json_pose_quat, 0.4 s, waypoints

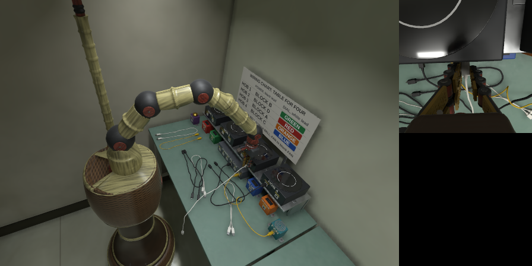R 733 -65 173, 6 1 -100, 15 -99 0, 15. Base. Camera 124 -779 1164, 27 71 -65, 95 -30 7
{"arm": {"position": [0.733, -0.065, 0.173], "rotation": [0.002, -0.997, -0.075, -0.030], "gripper": 0.015}, "base": [0.000, 0.000, 0.000]}

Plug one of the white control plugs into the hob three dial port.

{"arm": {"position": [0.746, -0.063, 0.173], "rotation": [0.002, -0.997, -0.075, -0.032], "gripper": 0.000}}
